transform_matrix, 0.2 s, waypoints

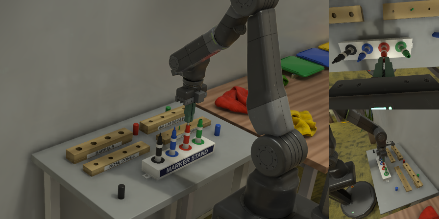R 465 -89 158, -1 0 -100, 1 -100 0, 4. Base. Camera -517 1135 960, 60 -67 -44, -72 -69 8
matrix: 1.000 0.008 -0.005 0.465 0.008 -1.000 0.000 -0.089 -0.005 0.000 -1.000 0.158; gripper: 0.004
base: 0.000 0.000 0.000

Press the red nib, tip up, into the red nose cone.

matrix: 1.000 0.008 -0.006 0.464 0.008 -1.000 0.001 -0.089 -0.005 -0.001 -1.000 0.150; gripper: 0.000
